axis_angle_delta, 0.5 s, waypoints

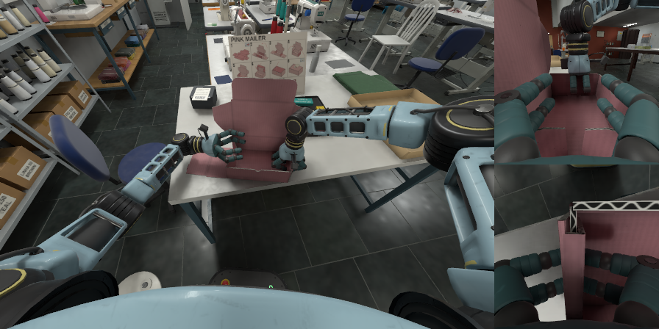R 509 -128 808, -5 0 -100, 2 100 0, 5, tips 19 -12 106, 19 9 103, -19 8 102, -19 -11 103. L 532 52 906, -6 -99 9, -100 6 0, 60, tips 18 38 131, 19 -38 131, -19 -38 131, -19 37 131. Base. Head 3 53. Camera 126 5 1336, 60 3 -80, 6 -100 0

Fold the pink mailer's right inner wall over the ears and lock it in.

right position: 0.0 -0.2 -0.6; rotation: -0.98 0.14 0.11 3.0; gripper: 0.5; thumb: 0.0 0.0 -0.2; index: 0.0 -0.1 -0.1; middle: 0.0 -0.4 -0.2; ring: 0.0 0.7 -0.3
left position: 0.2 4.9 1.3; rotation: 0.98 0.22 -0.03 0.5; gripper: 7.6; thumb: 0.0 0.8 0.0; index: 0.0 -0.8 0.0; middle: 0.0 -1.1 0.0; ring: 0.0 1.2 0.0
base: 0.0 0.0 0.0
head: 0.1 -0.1
